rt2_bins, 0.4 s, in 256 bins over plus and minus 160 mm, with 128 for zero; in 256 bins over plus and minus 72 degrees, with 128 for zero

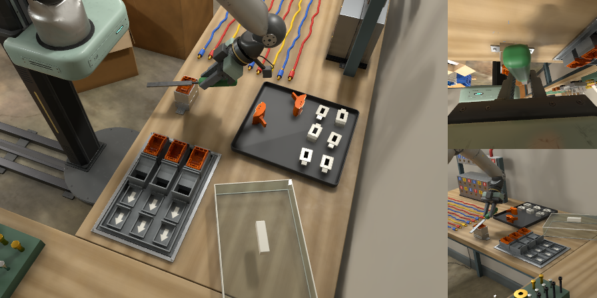R 489 -26 105, -64 -22 -73, 29 -96 4, 26. Base. Camera 774 -690 814, -19 54 -82, 94 35 2

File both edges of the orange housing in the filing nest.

0 122 113 123 132 126 101 210 128 128 128
